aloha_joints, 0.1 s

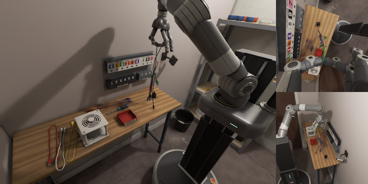R joints 30 50 -98 89 7 124 89, 108 -505 1336, 5 4 -100, -22 98 3, 0, tips 0 -8 155, 30 94 177, 0 13 157, -30 94 177. Torso joints 903. Base. Camera 784 146 1562, -53 -64 -55, -80 60 7
[0.528, 0.871, -1.713, 1.562, 0.126, 2.172, 1.555, 0.00, 0.000, -0.008, 0.155, 0.030, 0.094, 0.177, 0.000, 0.013, 0.157, -0.030, 0.094, 0.177, 0.903, 0.000, 0.000, 0.000]

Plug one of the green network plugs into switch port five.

[0.529, 0.870, -1.713, 1.561, 0.125, 2.173, 1.555, 0.00, 0.000, 0.010, 0.144, 0.030, 0.094, 0.177, 0.000, -0.016, 0.139, -0.030, 0.094, 0.177, 0.903, 0.000, 0.000, 0.000]
